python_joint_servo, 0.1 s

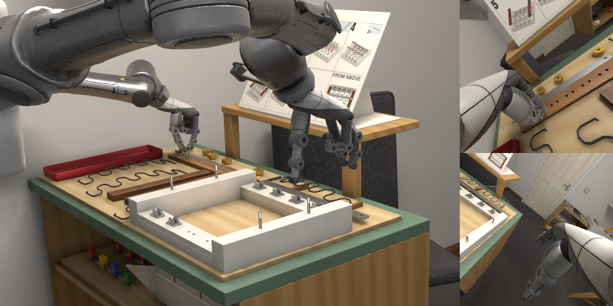R joints 55 103 -61 122 -107 48 -133, 505 -395 235, 0 0 -100, 100 -1 0, 104, tips 9 -10 133, 26 112 135, 7 113 135, -11 43 72. L joints 47 58 -57 76 52 -42 37, 777 441 66, 4 -1 -100, -100 1 -4, 3, tips 16 -36 134, 18 -62 135, 7 -48 68, -11 -46 61. Torso joints 750. Base. Camera -300 -1278 592, 56 79 -26, 81 -59 -5
right.servo_j([0.958, 1.799, -1.058, 2.121, -1.874, 0.832, -2.329])
right.gripper.move(0.104)
right.move_thumb(0.009, -0.010, 0.133)
right.move_index(0.026, 0.112, 0.135)
right.move_middle(0.007, 0.113, 0.135)
right.move_ring(-0.011, 0.043, 0.072)
left.servo_j([0.828, 1.011, -0.994, 1.329, 0.916, -0.741, 0.640])
left.gripper.move(0.003)
left.move_thumb(0.016, -0.036, 0.134)
left.move_index(0.018, -0.062, 0.135)
left.move_middle(0.007, -0.048, 0.068)
left.move_ring(-0.011, -0.046, 0.061)
torso.move(0.750)
base.move(0.000, 0.000, 0.000)

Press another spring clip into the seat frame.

right.servo_j([0.956, 1.797, -1.059, 2.120, -1.879, 0.831, -2.327])
left.servo_j([0.780, 1.042, -0.970, 1.528, 0.789, -0.837, 0.808])
left.gripper.move(0.000)
left.move_thumb(0.017, -0.046, 0.131)
left.move_index(0.019, -0.051, 0.131)
left.move_middle(0.007, -0.049, 0.067)
torso.move(0.751)
